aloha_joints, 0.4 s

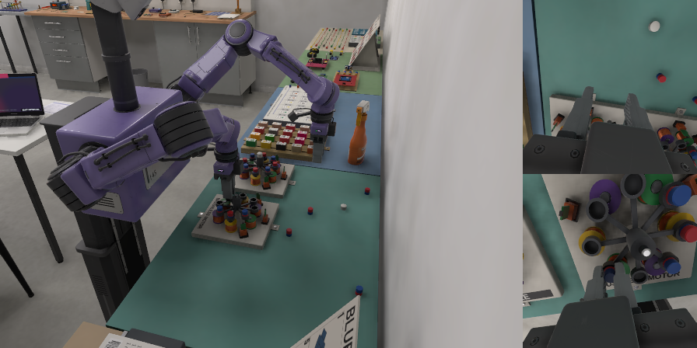R joints 121 -1 71 113 -45 -73 123, 284 88 76, 0 0 -100, 0 -100 0, 15. L joints 143 34 28 96 -25 -79 51, 529 266 146, 0 0 -100, 0 -100 0, 44. Torso joints 786. Base. Camera 638 -798 732, -23 82 -53, 96 27 -1
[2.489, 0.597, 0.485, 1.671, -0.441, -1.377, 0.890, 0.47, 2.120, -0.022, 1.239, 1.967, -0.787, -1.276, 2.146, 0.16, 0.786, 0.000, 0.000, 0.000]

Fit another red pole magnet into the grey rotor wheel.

[2.491, 0.597, 0.485, 1.672, -0.440, -1.378, 0.891, 0.47, 2.126, -0.022, 1.241, 1.971, -0.783, -1.275, 2.148, 0.32, 0.785, 0.000, 0.000, 0.000]
